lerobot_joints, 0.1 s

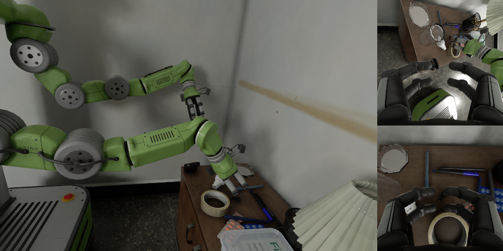R joints -6 25 37 42 22 -80 115, 768 -128 56, 59 4 -81, 7 -100 -1, 15, tips 18 -16 131, 18 15 130, -18 15 130, -18 -15 130. L joints 7 36 54 24 86 -129 132, 683 118 212, 18 -60 -78, -22 -79 57, 29, tips 18 23 131, 18 -22 131, -18 -22 131, -18 22 131. Torso joints 234. Camera 459 -609 445, 23 92 -32, 97 -22 8
{"right_j1.pos": -6.1, "right_j2.pos": 25.0, "right_j3.pos": 37.2, "right_j4.pos": 42.0, "right_j5.pos": 21.8, "right_j6.pos": -80.4, "right_j7.pos": 115.3, "right_grip.pos": 12, "right_thumb_x.pos": 18.4, "right_thumb_y.pos": -15.7, "right_thumb_z.pos": 130.6, "right_index_x.pos": 18.4, "right_index_y.pos": 15.3, "right_index_z.pos": 130.3, "right_middle_x.pos": -18.4, "right_middle_y.pos": 15.4, "right_middle_z.pos": 130.3, "right_ring_x.pos": -18.4, "right_ring_y.pos": -15.2, "right_ring_z.pos": 130.5, "left_j1.pos": 7.3, "left_j2.pos": 35.9, "left_j3.pos": 54.1, "left_j4.pos": 23.7, "left_j5.pos": 85.8, "left_j6.pos": -128.7, "left_j7.pos": 132.4, "left_grip.pos": 23, "left_thumb_x.pos": 18.4, "left_thumb_y.pos": 22.5, "left_thumb_z.pos": 130.8, "left_index_x.pos": 18.4, "left_index_y.pos": -22.4, "left_index_z.pos": 131.0, "left_middle_x.pos": -18.4, "left_middle_y.pos": -22.4, "left_middle_z.pos": 131.0, "left_ring_x.pos": -18.4, "left_ring_y.pos": 22.4, "left_ring_z.pos": 131.0, "t1.pos": 234.2}

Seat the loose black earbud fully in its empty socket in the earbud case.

{"right_j1.pos": -6.1, "right_j2.pos": 27.6, "right_j3.pos": 33.5, "right_j4.pos": 39.5, "right_j5.pos": 20.2, "right_j6.pos": -76.0, "right_j7.pos": 113.7, "right_grip.pos": 12, "right_thumb_x.pos": 18.4, "right_thumb_y.pos": -16.3, "right_thumb_z.pos": 130.3, "right_index_x.pos": 18.4, "right_index_y.pos": 15.0, "right_index_z.pos": 130.1, "right_middle_x.pos": -18.4, "right_middle_y.pos": 15.0, "right_middle_z.pos": 130.1, "right_ring_x.pos": -18.4, "right_ring_y.pos": -15.5, "right_ring_z.pos": 130.1, "left_j1.pos": 7.3, "left_j2.pos": 35.9, "left_j3.pos": 54.1, "left_j4.pos": 23.7, "left_j5.pos": 85.7, "left_j6.pos": -128.7, "left_j7.pos": 132.4, "left_grip.pos": 23, "left_thumb_x.pos": 18.4, "left_thumb_y.pos": 22.3, "left_thumb_z.pos": 130.7, "left_index_x.pos": 18.4, "left_index_y.pos": -21.8, "left_index_z.pos": 130.6, "left_middle_x.pos": -18.4, "left_middle_y.pos": -21.8, "left_middle_z.pos": 130.6, "left_ring_x.pos": -18.4, "left_ring_y.pos": 21.8, "left_ring_z.pos": 130.6, "t1.pos": 234.2}
